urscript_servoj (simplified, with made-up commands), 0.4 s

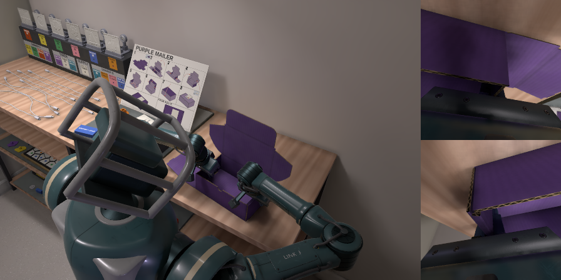R joints 91 37 -94 115 -115 83 -98, 479 -112 891, 42 -1 -91, 3 100 0, 9. L joints 83 37 -87 114 -119 85 -104, 484 108 880, 42 -2 -91, 3 100 0, 2. Torso joints 317. Base. Camera -213 -426 1726, 62 48 -61, 62 -78 2
right: servoj([1.5913, 0.6402, -1.6364, 2.0063, -2.0135, 1.4467, -1.7038])
right: rq_move(234)
left: servoj([1.4566, 0.6419, -1.5151, 1.9846, -2.0753, 1.4827, -1.8233])
left: rq_move(250)
set_torso([0.317])
set_base([0.000, 0.000, 0.0000])

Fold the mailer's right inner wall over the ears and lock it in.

right: servoj([1.5960, 0.6418, -1.6350, 2.0098, -2.0094, 1.4519, -1.7062])
right: rq_move(237)
left: servoj([1.4566, 0.6386, -1.5155, 1.9841, -2.0753, 1.4830, -1.8217])
left: rq_move(254)
set_base([0.000, 0.000, 0.0006])
